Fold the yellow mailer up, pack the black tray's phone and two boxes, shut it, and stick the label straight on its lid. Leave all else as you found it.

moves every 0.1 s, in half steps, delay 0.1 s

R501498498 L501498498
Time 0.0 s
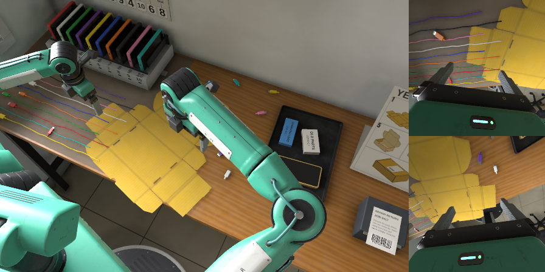C559 R479709375500600500574500432110e538666302 L393731423501600500574500432110e304695403

R501494496 L501494498
R499484496e499488502 L499484496e502484501
R499472496e499474502 L499470496e502470501
R499458497e499462502 L499458496e502460501
R501450498e497456501 L501448498e503456503
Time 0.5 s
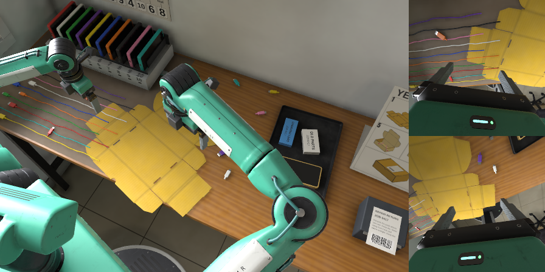C559 R479705375500600500574500432110e538663302 L393727423501600500574499432110e304692403

R501448498e497456501 L501448498e503454503
R499456496e499462502 L501454498e501458503
R499458496e499464502 L499458497e502458501
R501458498e499464502 L499458497e502460501
R501460498e499464502 L501460496e501460503
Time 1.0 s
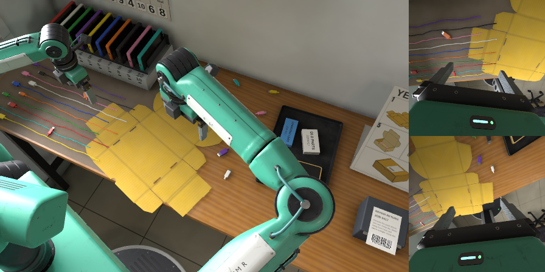C559 R479693375500600500574500432110e537652302 L393715423501600500574499432110e304680403

R499462496e499462502 L501462496e501460503
R499462496e499462502 L499460496e502458501
R499458496e499462502 L499458497e502458501
R501458498e499462504 L501456498e501458503
R501456498e499460504 L501456498e501456503
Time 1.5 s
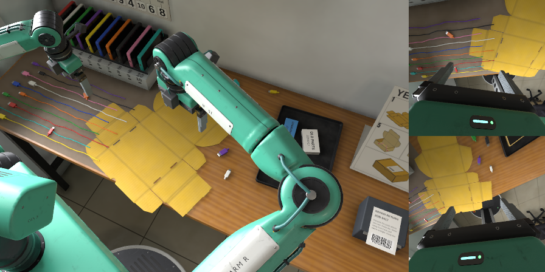C559 R479681375500600500574500432110e537639302 L393703423501600500573499432110e304667403

R499458496e499460502 L499458496e502456501
R499466496e501466503 L499466496e500460500
R501480496e501476503 L499478496e500470500
R501492498
hold
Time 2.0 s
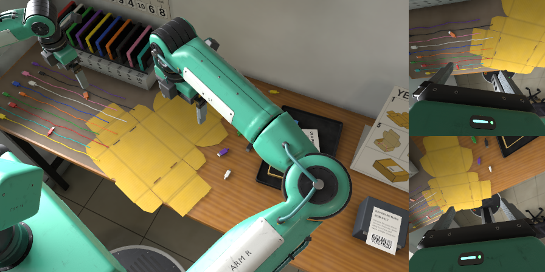C559 R479674375500600500574500432110e538631302 L393696423501600500573499432110e304659403

L501498498
hold
hold
B500499503
B498496513
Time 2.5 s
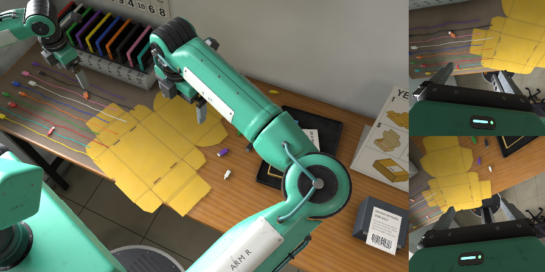C559 R479674375500600500574500432110e538631302 L393696423501600500574499432110e304659403

B495490528
B492485543
B491480556
B490477564
B489476568
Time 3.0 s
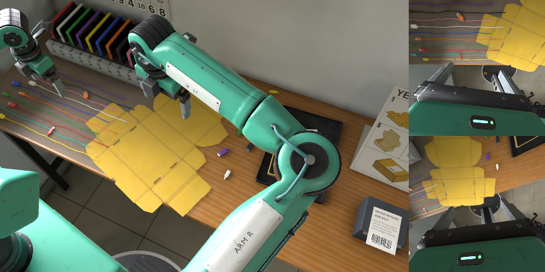C559 R464674377500600500584500446110e535631316 L371696410501600500584499446110e287659375

B489477568
B490478563
B492481553
B494486540
B496492524
